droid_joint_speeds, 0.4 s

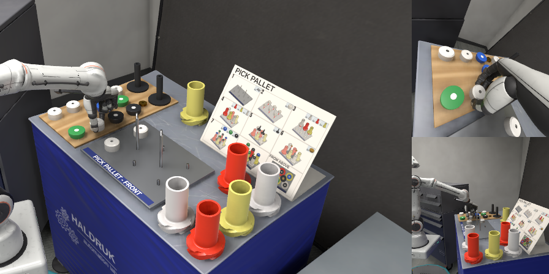R joints -30 -2 116 23 48 -73, 454 342 37, 0 1 -100, 37 93 1, 42, tips 22 34 176, 34 97 178, 8 97 177, -14 58 85, -30 57 77. Torso joints 302. Base. Camera 166 -1123 1053, 36 72 -59, 91 -41 6

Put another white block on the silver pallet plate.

[0.02, -0.13, -0.23, -0.34, 0.30, 0.31, 0.80, -0.002, 0.002, -0.001, 0.000, 0.000, 0.000, 0.000, 0.000, 0.000, -0.002, 0.002, -0.007, -0.001, 0.003, -0.008, 0.000, 0.000, 0.000, 0.000]
